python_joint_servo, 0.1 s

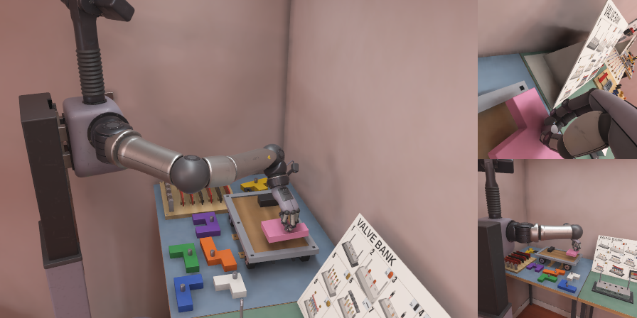R joints 89 68 82 94 -120 -95 112, 488 -391 137, -3 9 -100, 6 -99 -9, 6, tips 13 29 104, 19 48 105, 5 49 105, -8 36 47. Torso joints 816. Base. Camera -105 -1367 873, 37 83 -42, 91 -41 1
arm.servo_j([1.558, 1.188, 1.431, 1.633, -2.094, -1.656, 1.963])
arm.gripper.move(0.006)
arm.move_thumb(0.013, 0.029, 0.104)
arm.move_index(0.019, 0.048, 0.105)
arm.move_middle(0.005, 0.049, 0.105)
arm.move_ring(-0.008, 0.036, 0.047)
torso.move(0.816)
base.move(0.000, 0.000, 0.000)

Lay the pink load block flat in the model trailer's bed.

arm.servo_j([1.559, 1.127, 1.413, 1.578, -2.094, -1.718, 1.967])
arm.gripper.move(0.000)
arm.move_thumb(0.014, 0.040, 0.100)
arm.move_index(0.019, 0.043, 0.103)
arm.move_middle(0.005, 0.044, 0.103)
arm.move_ring(-0.008, 0.035, 0.047)
